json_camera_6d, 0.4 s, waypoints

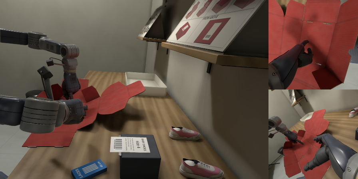R -246 64 607, -63 15 76, 76 -6 64, 96, tips 15 -12 123, 21 106 124, 4 106 125, -13 107 122, -28 104 102. L -367 33 919, -57 60 56, -59 -78 23, 0, tips 27 -84 88, 27 -143 97, 5 -40 64, -10 -38 59, -24 -37 55. Base. Camera 1193, 9 -95 -30
{"right": {"position": [-0.246, 0.064, 0.607], "rotation": [-0.145, -0.986, 0.079, 0.763, -0.060, 0.644], "gripper": 0.096, "thumb": [0.015, -0.012, 0.123], "index": [0.021, 0.106, 0.124], "middle": [0.004, 0.106, 0.125], "ring": [-0.013, 0.107, 0.122], "little": [-0.028, 0.104, 0.102]}, "left": {"position": [-0.367, 0.033, 0.919], "rotation": [-0.574, 0.198, -0.794, -0.587, -0.776, 0.231], "gripper": 0.000, "thumb": [0.027, -0.084, 0.088], "index": [0.027, -0.143, 0.097], "middle": [0.005, -0.040, 0.064], "ring": [-0.010, -0.038, 0.059], "little": [-0.024, -0.037, 0.055]}, "base": [0.000, 0.000, 0.000]}

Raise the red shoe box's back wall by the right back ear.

{"right": {"position": [-0.236, 0.064, 0.613], "rotation": [0.139, -0.985, 0.099, 0.804, 0.171, 0.570], "gripper": 0.096, "thumb": [0.015, -0.012, 0.123], "index": [0.021, 0.106, 0.124], "middle": [0.004, 0.106, 0.125], "ring": [-0.013, 0.107, 0.122], "little": [-0.028, 0.104, 0.102]}, "left": {"position": [-0.369, 0.044, 0.923], "rotation": [-0.575, 0.199, -0.794, -0.589, -0.774, 0.233], "gripper": 0.000, "thumb": [0.027, -0.084, 0.087], "index": [0.027, -0.144, 0.096], "middle": [0.005, -0.040, 0.064], "ring": [-0.010, -0.038, 0.059], "little": [-0.023, -0.037, 0.055]}, "base": [0.000, 0.000, 0.000]}
